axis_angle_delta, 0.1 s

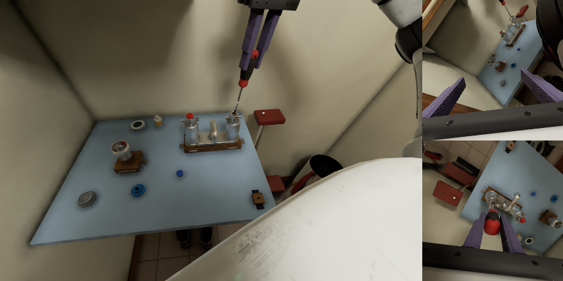R 466 -348 319, 8 10 -99, 1 99 10, 31. L 205 315 331, 70 -60 -38, -68 -42 -60, 128. Base. Head -30 48. Camera 138 -39 498, 58 -33 -74, -50 -87 0

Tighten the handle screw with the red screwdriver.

right position: -0.1 0.2 -0.2; rotation: 0.35 -0.30 -0.89 0.1; gripper: 2.7
left position: 0.0 0.0 0.0
base: 0.0 0.0 0.0
